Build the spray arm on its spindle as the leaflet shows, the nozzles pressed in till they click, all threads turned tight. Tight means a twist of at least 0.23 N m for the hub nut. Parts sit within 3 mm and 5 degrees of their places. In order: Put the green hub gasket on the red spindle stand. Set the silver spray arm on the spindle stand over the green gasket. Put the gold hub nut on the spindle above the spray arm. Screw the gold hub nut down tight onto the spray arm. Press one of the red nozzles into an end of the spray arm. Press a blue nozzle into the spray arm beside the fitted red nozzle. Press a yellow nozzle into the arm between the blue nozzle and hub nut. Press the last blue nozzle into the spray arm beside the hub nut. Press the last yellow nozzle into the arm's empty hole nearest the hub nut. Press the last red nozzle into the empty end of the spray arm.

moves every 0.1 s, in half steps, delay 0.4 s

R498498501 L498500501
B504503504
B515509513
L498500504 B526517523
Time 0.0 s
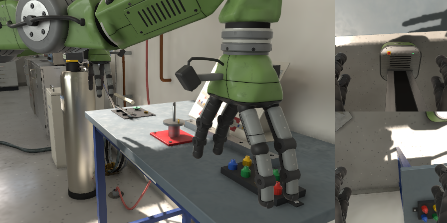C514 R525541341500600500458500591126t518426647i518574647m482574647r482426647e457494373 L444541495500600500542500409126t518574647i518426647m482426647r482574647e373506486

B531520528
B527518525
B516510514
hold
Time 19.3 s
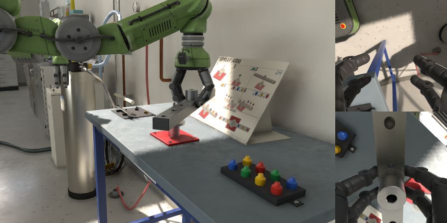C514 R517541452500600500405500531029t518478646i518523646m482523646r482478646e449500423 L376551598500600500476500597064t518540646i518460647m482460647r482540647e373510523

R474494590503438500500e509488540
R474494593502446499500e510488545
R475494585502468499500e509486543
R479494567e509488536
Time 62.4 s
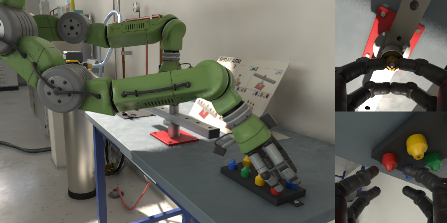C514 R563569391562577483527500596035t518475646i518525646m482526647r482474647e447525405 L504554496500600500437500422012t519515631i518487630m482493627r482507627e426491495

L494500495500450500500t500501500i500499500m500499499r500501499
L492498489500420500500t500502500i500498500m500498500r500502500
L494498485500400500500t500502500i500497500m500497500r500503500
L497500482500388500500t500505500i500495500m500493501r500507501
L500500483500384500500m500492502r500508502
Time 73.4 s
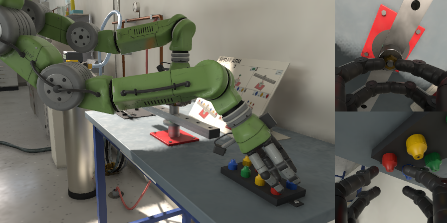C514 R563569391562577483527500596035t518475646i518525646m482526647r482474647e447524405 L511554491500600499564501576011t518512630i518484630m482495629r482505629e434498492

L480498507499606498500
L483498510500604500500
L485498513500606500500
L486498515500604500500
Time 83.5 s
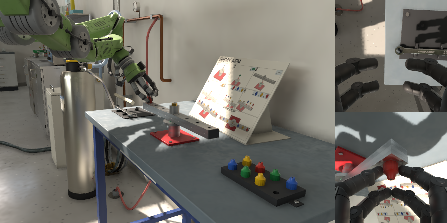C514 R485554537562577482527500596020t518482645i518518646m482507642r482493642e428502472 L440543605500600499550499413034t519525630i518475631m482475630r482525630e397491541

R556484393
R560488388m500504501r500496501
R560492388
R561492389
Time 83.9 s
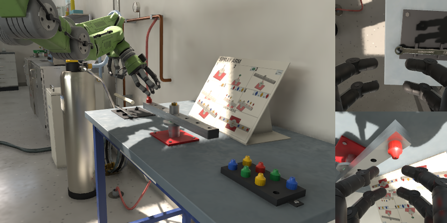C514 R488546532562577483527500596034t518474646i518524646m482518644r482483645e429504468 L440543605500600499550499413034t519525630i518475631m482475630r482525630e397491541

R561496389r500499500
R562500388
R564506390
R566510390
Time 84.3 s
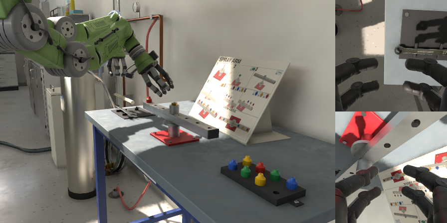C514 R500543509561577484527499596035t518475646i518526647m482525646r482476647e431514451 L440543605500600499550499413034t519525630i518475631m482475630r482525630e397490541

R567514395
R566518396
R567518395
R568516396
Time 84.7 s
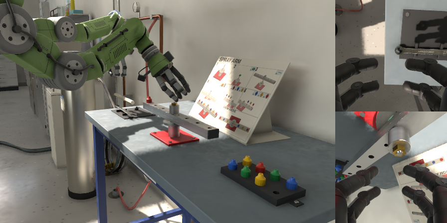C514 R514543486561577483527500596035t518475646i518526647m482525646r482475647e433521437 L440543605500600499550499413034t519525630i518475631m482475630r482525630e397490542

R567518398
R566518396
R567518395
R566522396
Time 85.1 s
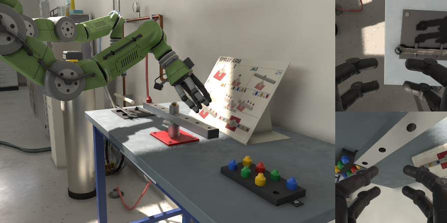C514 R529547463561577483527500596035t518475646i518526647m482525646r482475647e435524426 L440543605500600499550499413034t519525630i518475631m482475630r482525630e397491542

R567522398
R567522398
R567522398
R567522398
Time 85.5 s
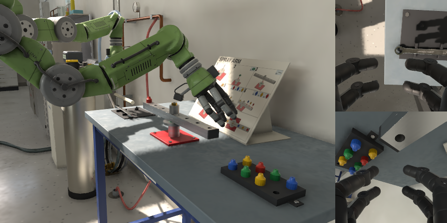C514 R544551441561577483527500596035t518475646i518526647m482525646r482475647e439526420 L440543605500600499550499413034t519525630i518475631m482475630r482525630e397491542

R563522400
R559522408
R546532427
R529540452
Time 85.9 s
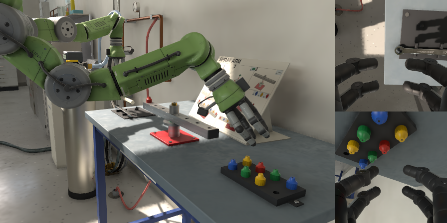C514 R558556419561577483527500596035t518475646i518526647m482525646r482475647e446525414 L440543605500600499550499413034t519525630i518475631m482475630r482525630e397491542

R514538478
R504530495
R498516501
hold
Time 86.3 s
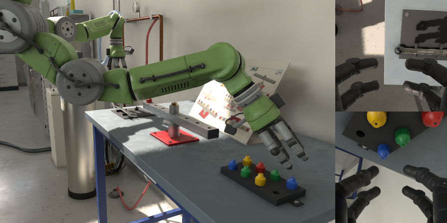C514 R571562399561577483527500596035t518475646i518526647m482525646r482475647e456522408 L440543604500600499550499413034t519525630i518475631m482475630r482525630e397491541

hold
hold
hold
R497500502
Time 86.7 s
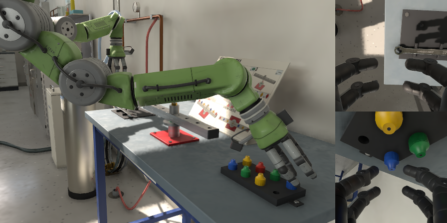C514 R573569396562577482527500596035t518475646i518526647m482525646r482475647e457522407 L440543604500600499550500413034t519525630i518475631m482475630r482525630e397491541

hold
hold
hold
R497508500t500505500i500494500m500495500r500506500
R496516501t500511500i500489500m500489500r500511500
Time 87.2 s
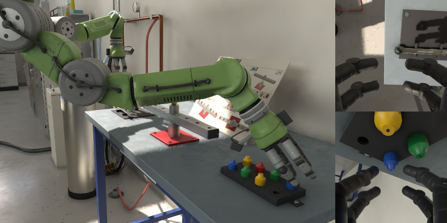C514 R573569396562577482527500596035t518475646i518526647m482525646r482475647e457522407 L440543604500600499550500413034t519525630i518475631m482475630r482525630e397491541

R496516501t500509500i500491500m500491500r500509500
R497508500t500509497i500486495m500487495r500513495
R497504500t500520490i500470485m500472485r500529485
Rt500531482i500457471m500460473r500540473
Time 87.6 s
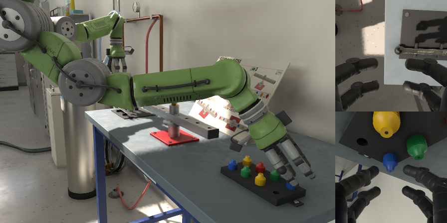C514 R573570397562577482527500596033t518476646i518525647m482524646r482475647e457522407 L440543605500600499550499413034t519525630i518475631m482475630r482525630e397491541

Rt500532480i500456469m500466476r500534476
R497498500t500533481i500456470m500468478
R497488500r500532478
R497476500
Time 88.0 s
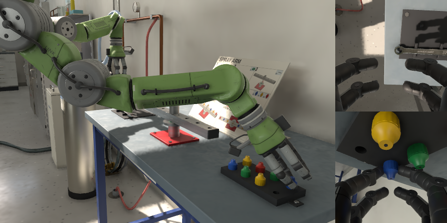C514 R573572397562577482527500596016t518484646i518516646m482507642r482493642e457522407 L440543605500600499550499413034t519525630i518475631m482475630r482525630e397491541

R497458502t501532481r500532477 L497498500
R495446506
R480436527
R463434551
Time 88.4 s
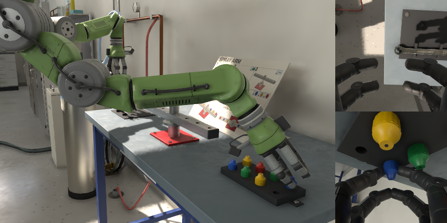C514 R573572397562577482527500596015t518485645i518516645m482505641r482495641e456522407 L440543604500600499550500413034t519525630i518475631m482475630r482525630e397491541

R447446577
R436462596
R432470604
R432472604500502500500
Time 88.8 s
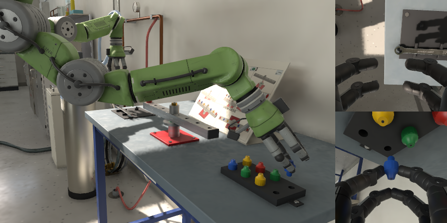C514 R571561400562577483527500596015t519485645i518516645m482505641r482495641e455522408 L440543605500600499550500413034t519525630i518475631m482475630r482525630e397490542

R429474603
R429476603
R429476603
R431476602
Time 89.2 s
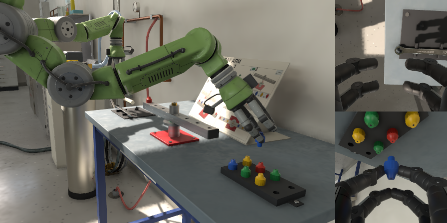C514 R558552419562576483527500596015t519485645i518516645m482505641r482495641e446524414 L440543605500600499550499413034t519525630i518475631m482475630r482525630e397490542

R432478604
R430480605
R428482606
R427482604
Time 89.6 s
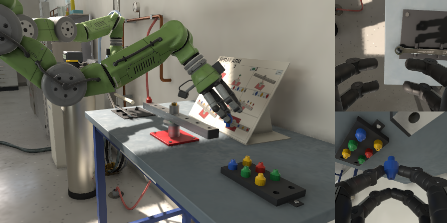C514 R543546441562576482528500596015t519485645i518516645m482505641r482495641e439525420 L440543605500600499550499413034t519525630i518475631m482475630r482525630e397490542

R429480603
R429482603
R431486606
R434492607
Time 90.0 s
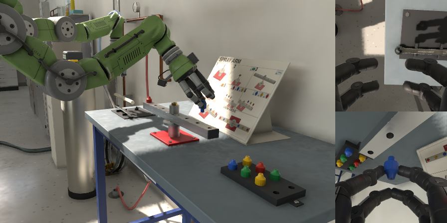C514 R528542464562576482528500596015t519485645i518516645m482505641r482495641e436523428 L440543605500600499550499413034t519525630i518475631m482475630r482525630e397490542

R437502607
R437514604t499531482i501455470
R441526599i501455470
R448534592i501455470
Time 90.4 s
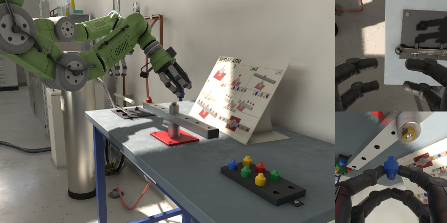C514 R513539487562576482528500596015t519485645i518516645m482505641r482495641e434519439 L440543605500600499550499413034t519525630i518475631m482475630r482525630e397490542

R458534572i501455470
R469528549i501455470
R483526527i501455470
R493522507i501455470
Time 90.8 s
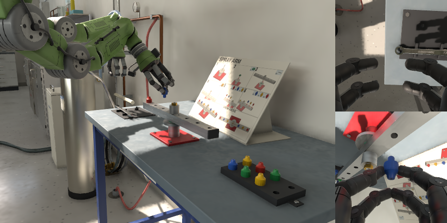C514 R500541511562576481529501596015t519485645i518516645m482505641r482495641e432514454 L440543605500600499550499413034t519525630i518475631m482475630r482525630e397491541

R497512500i501455470
Ri501455470
Ri501455470
Ri501455470
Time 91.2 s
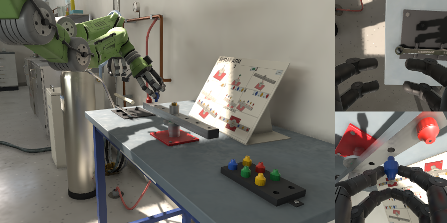C514 R493548523562576481528501596015t518485645i518516645m482505641r482495641e430510462 L440543605500600499550499413034t519525630i518475631m482475630r482525630e397491541

Ri501455470
Ri501455470
R501498494i501455470
Ri501455470
Ri501455470
